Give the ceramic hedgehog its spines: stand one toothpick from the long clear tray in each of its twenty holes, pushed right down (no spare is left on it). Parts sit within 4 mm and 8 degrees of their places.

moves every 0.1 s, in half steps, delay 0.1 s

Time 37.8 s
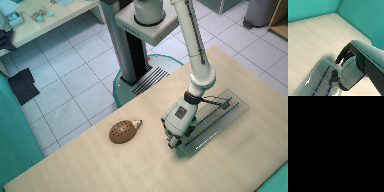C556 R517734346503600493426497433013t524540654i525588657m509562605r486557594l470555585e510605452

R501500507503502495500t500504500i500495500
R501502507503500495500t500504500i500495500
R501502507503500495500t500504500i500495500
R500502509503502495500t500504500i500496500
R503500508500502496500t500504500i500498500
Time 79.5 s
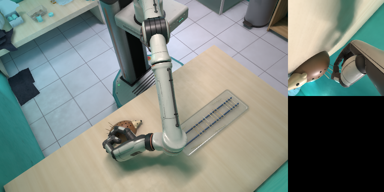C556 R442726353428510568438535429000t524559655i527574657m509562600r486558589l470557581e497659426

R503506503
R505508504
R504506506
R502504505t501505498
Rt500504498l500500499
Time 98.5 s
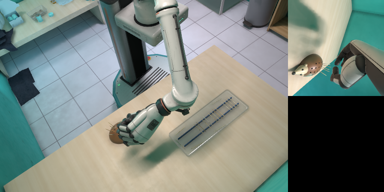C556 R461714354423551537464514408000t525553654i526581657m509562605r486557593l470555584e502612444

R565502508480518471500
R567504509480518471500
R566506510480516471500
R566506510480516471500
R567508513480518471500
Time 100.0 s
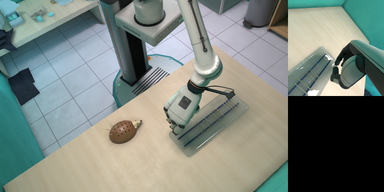C556 R520727360500599511431507428000t525553654i526581657m509562605r486557593l470555584e509599458

R554534512485514475500
R540534509489510482500
R525526507492506488500
hold
hold
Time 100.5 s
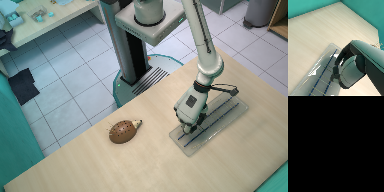C556 R533736361516599499425512434000t525553654i526581657m509562605r486557593l470555584e512600459

hold
hold
R499502502
R499506502
R498510504
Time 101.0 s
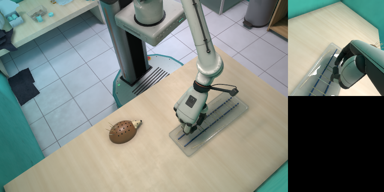C556 R533736361517599499426512434000t525553654i526581657m509562605r486557593l470555584e512600459

R497510503
R497510503
R497508503
R498508504
R499506502
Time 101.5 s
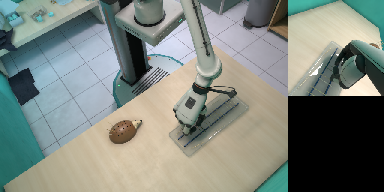C556 R532739362517599499426512434000t525553654i526581657m509562605r486557593l470555584e513601457

R499504502
R499502502
R499502502
R499502502
R499502502
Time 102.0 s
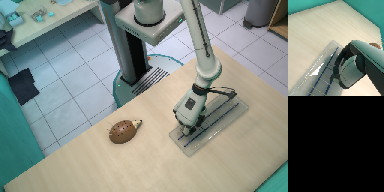C556 R532741362517599499426512434000t525553654i526581657m509562605r486557593l470555584e513602457

R499502502
R499498502
Rt500499501
hold
hold
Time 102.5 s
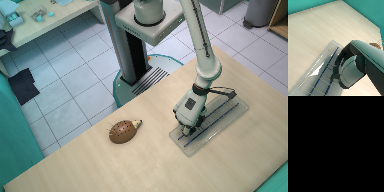C556 R532741362517599499426512434000t525553654i526581657m509562605r486557593l470555584e513602457

hold
hold
Ri500499500
Rt500504501i500495500
R499500502t500504500
Rt500504500i501494500
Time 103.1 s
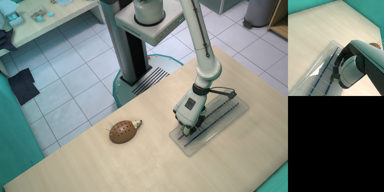C556 R532741362517599499426512434000t525555655i526579657m509562605r486557593l470555584e513602457

Rt500500499i500499499
Rt500503498i500497497m500500499r500500499l500500499
Rm500500497r500500498l500501498
Ri500497499r500500497l500501497
R499498502t500501500i500499500m500500496r500501496l500501497
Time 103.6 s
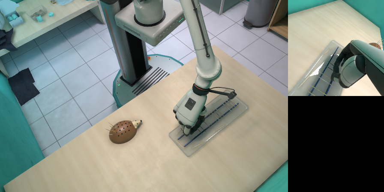C556 R532741362517599499426512434000t525557653i527575655m509562603r486557592l470556583e513602456

R499494502m500500496r500501496l500500497
R499488502t500502499i500498499
R501482498t500503499
R504478495
R509474491t501504499i501497499
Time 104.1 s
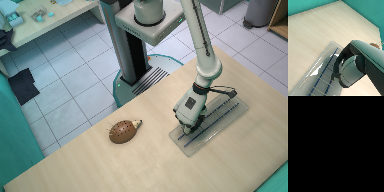C556 R532739361517599499425512434000t524557654i527575656m509562599r486558588l469556580e513601457

R509474489i501496498m500500499
R505484494t501505498i501495498r499500499l501501499
Rt501506497m500500499
Ri501495497m500500499
Rt501507497i501494497
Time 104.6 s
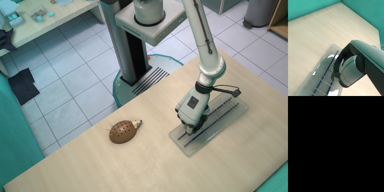C556 R534735359517599499426512434000t525558654i527573656m509562598r486558587l470557579e513601458

R496494500499500502500r500501499
R480476500502496510500
R464460501505490518500t501506497i501495498
R451456502507486523500t500503498i500498499m500500501r500500501
R444460503509484528500m500500502l500499501
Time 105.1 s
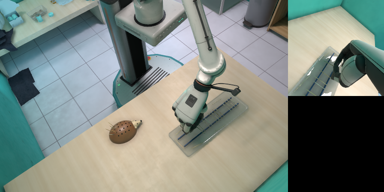C556 R528729359508600502428507431000t525558654i527573656m509562597r486559586l470557578e512599459

R439466503510484531500
R439470503510484531500m500500502r500499502l501499502
R437472502509484533500
R439476503509484533500
R438478505509484533500
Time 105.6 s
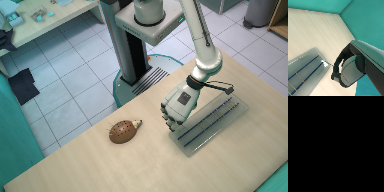C556 R510721360479597510439495421000t524558654i527574656m509562599r486558589l470556581e509597461

R438478505509484533500
R438480505509484533500
R438484505510484531500
R438484505510484531500
R438484505509484533500
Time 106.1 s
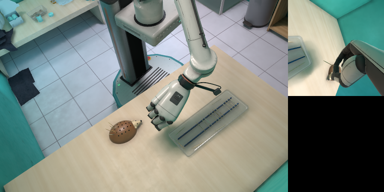C556 R492715361450586513455488411000t524558654i527574656m509562600r486558589l470556581e508597461

R438486507509484533500
R438488507509484533500
R438490507509484533500
R439492507510484531500
R438492507510484531500
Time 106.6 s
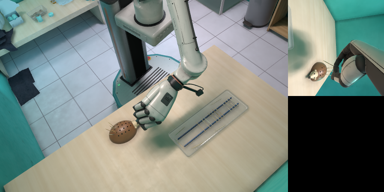C556 R474710362426566511473486405000t524558654i527574656m509562600r486558589l470556581e505597460

R436494506509482533500
R438498507509482533500
R437500508510484531500
R437504508508484530500
R439512507508484530500
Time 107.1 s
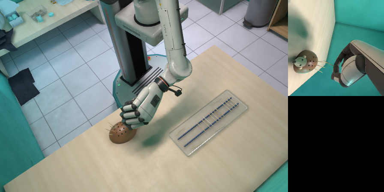C556 R456708362409541503493490401000t524558654i527574656m509562600r486558589l470556581e501598457

R452524504507486528500
R465532504506490520500
R483522503
R495508502500498504500
R501498503
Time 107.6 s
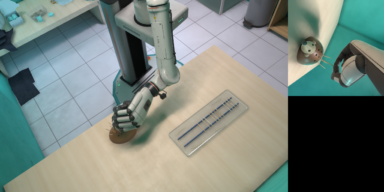C556 R446713362403525496503495400000t524558654i527574656m509562600r486558589l470556581e498604450

hold
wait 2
R499500502
R500504500
R502506501
R502508501
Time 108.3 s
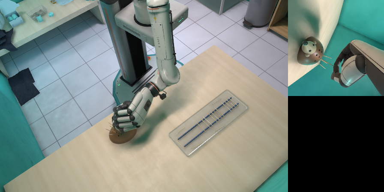C556 R446714363403525496503495400000t524558654i527574656m509562600r486558589l470556581e498604450

R502508501
R502508501
R504506502
R502506501
R502506501
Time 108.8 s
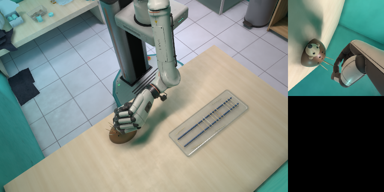C556 R447716362403524496503495400000t524558654i527574656m509562600r486558589l470556581e498606448

R501506503
R501504503
R499502502
R500502500
R501504503
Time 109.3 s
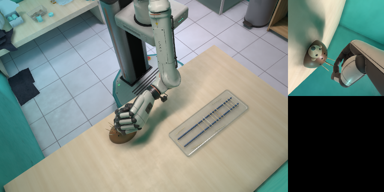C556 R447718362403524496503495400000t524558654i527574656m509562600r486558589l470556581e499607447

R501504503
R501504503
R500506500
R502508501
R501508503
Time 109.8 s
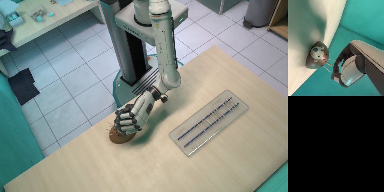C556 R447720362403525496503495400000t524558654i527574656m509562600r486558589l470556581e499609446

R501506503
R499496502
hold
hold
hold
